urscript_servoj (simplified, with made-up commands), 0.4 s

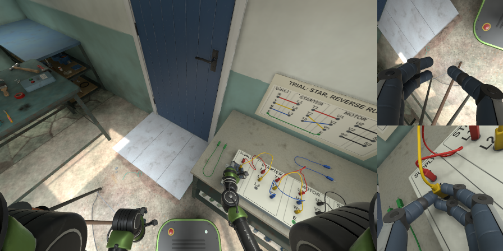R joints -15 -31 107 -94 -26 -125, 422 -282 848, 57 -58 -58, -82 -38 -42, 0, tips 0 -12 145, 12 9 146, -12 -3 141. L joints -3 -48 130 4 -95 13, 191 221 807, 43 7 -90, -89 -16 -44, 21, tips 0 20 145, 12 -19 147, -12 -19 147. Torso joints 663. Base. Head 0 53. Camera 103 1 1661, 61 0 -80, 0 -100 0
right: servoj([-0.2620, -0.5398, 1.8744, -1.6454, -0.4621, -2.1863])
right: rq_move(255)
right: set_thumb([0.000, -0.012, 0.145])
right: set_index([0.012, 0.009, 0.146])
right: set_middle([-0.012, -0.003, 0.141])
left: servoj([-0.0544, -0.8411, 2.2609, 0.0626, -1.6576, 0.2229])
left: rq_move(212)
left: set_thumb([0.000, 0.020, 0.145])
left: set_index([0.012, -0.019, 0.147])
left: set_middle([-0.012, -0.019, 0.147])
set_torso([0.663])
set_base([0.000, 0.000, 0.0000])
set_head([-0.0003, 0.9205])

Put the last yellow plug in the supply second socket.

right: servoj([-0.2360, -0.5205, 1.8172, -1.7315, -0.4412, -2.0967])
right: set_thumb([0.000, 0.014, 0.130])
right: set_index([0.012, -0.021, 0.128])
right: set_middle([-0.012, -0.014, 0.135])
left: servoj([-0.0588, -0.8395, 2.2619, 0.0633, -1.6607, 0.2275])
left: set_middle([-0.012, -0.020, 0.147])
set_base([0.000, 0.000, 0.0002])
